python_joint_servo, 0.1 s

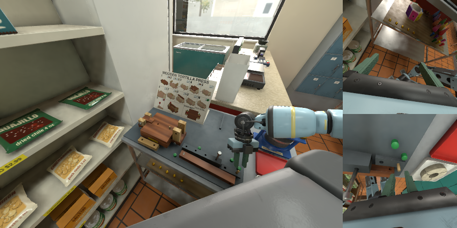R joints 111 74 -125 110 -75 82 46, 273 -396 898, -49 13 -86, -26 -96 0, 26. L joints 13 74 -76 130 -45 -23 -88, 188 209 778, 47 -57 -67, -63 -75 20, 110. Torso joints 489. Base. Head -17 41. Camera 132 -24 1420, 72 -21 -66, -28 -96 0
right.servo_j([1.932, 1.295, -2.185, 1.925, -1.312, 1.435, 0.794])
right.gripper.move(0.026)
left.servo_j([0.228, 1.287, -1.325, 2.261, -0.779, -0.408, -1.544])
left.gripper.move(0.110)
torso.move(0.489)
base.move(0.000, 0.000, 0.000)
head.move(-0.288, 0.722)

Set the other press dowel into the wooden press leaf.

right.servo_j([1.922, 1.289, -2.187, 1.924, -1.315, 1.423, 0.794])
